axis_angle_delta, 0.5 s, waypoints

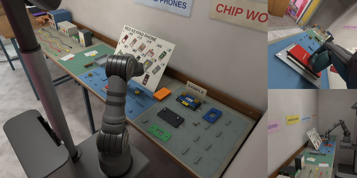R 370 364 33, -10 24 -96, 0 97 24, 0, tips 18 37 68, 14 40 105, 5 37 63. Base. Camera -170 -341 704, 54 55 -63, 72 -69 1

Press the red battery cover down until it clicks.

position: -0.1 -0.1 -1.3; rotation: -0.77 0.59 0.23 0.5; thumb: 0.0 0.0 0.0; index: 0.0 0.1 0.0; middle: 0.0 -0.1 0.1
base: 0.0 0.0 0.0
